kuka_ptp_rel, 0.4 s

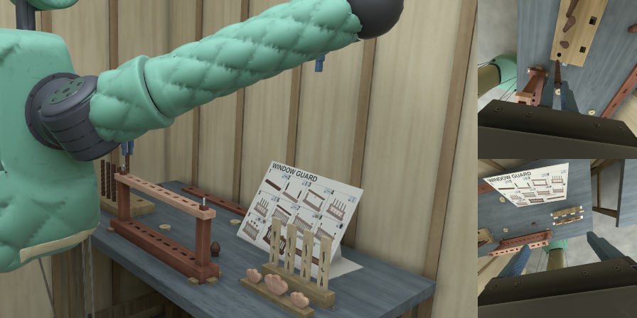R joints 126 47 -102 104 -63 98 -123, 706 -216 624, 0 0 -100, 0 -100 0, 110. L joints 104 84 -111 123 87 -83 -51, 579 499 262, 0 0 -100, 100 0 0, 14. Torso joints 773. Base. Camera -319 -1099 666, 66 72 -22, 74 -67 5

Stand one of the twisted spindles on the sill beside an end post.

R: PTP_REL {A1 0.05, A2 -0.08, A3 0.02, A4 -0.02, A5 0.05, A6 0.04, A7 0.06}
L: PTP_REL {A1 6.54, A2 -4.71, A3 -0.74, A4 5.17, A5 4.75, A6 -3.10, A7 9.23}
L: GRIP(0.5)
